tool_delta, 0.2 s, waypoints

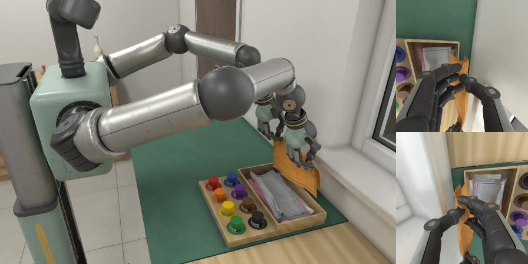R 320 513 783, 36 93 11, -89 37 -25, 0, tips 0 -3 142, 23 2 144, 0 14 148, -23 2 144. L 269 515 962, 36 93 11, 89 -38 25, 0, tips 0 3 142, 23 -10 143, 0 -13 148, -23 -2 144. Base. Camera 721, -1 46 89, 100 2 0

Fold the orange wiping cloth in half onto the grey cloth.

R500503527503500500501t500510495i500500500m500486495r500499500 L501506525497500500500t500490495i500500500m500514495r500502499 B500500500
